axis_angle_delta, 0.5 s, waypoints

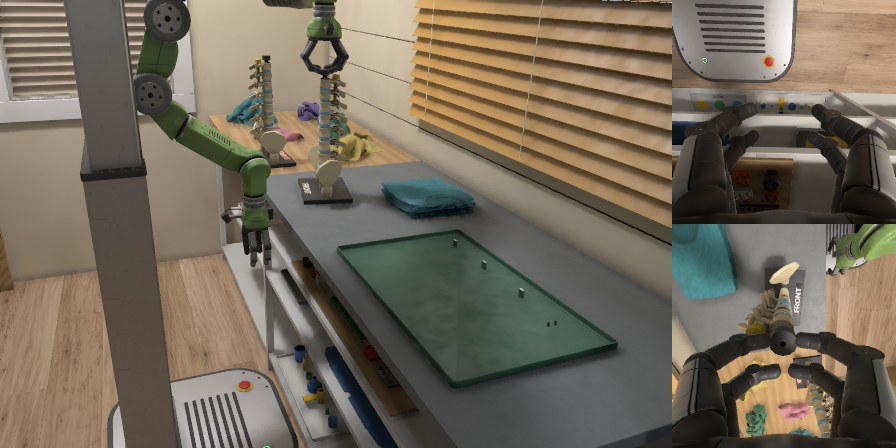R 447 322 1097, 0 0 -100, -99 13 0, 22, tips 19 -19 130, 18 18 131, -18 12 128, -18 -11 128. L 207 190 634, 0 0 -100, 0 100 0, 59, tips 18 38 146, 18 -38 147, -18 -38 146, -18 38 147. Base. Camera -92 -1198 1320, 33 86 -39, 94 -35 2

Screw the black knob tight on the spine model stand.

right position: 1.7 -1.1 0.0; rotation: 0.00 0.00 -1.00 63.4; gripper: 0.8; thumb: 0.0 0.1 0.0; index: 0.1 -0.5 -0.2; middle: 0.0 0.1 0.1; ring: 0.0 -0.2 0.1
left position: 0.1 0.0 0.0; rotation: 0.01 0.99 -0.11 0.2; gripper: 6.0; thumb: 0.0 0.0 0.0; index: 0.0 0.0 0.0; middle: 0.0 0.0 0.0; ring: 0.0 0.0 0.0
base: 0.0 0.1 0.0
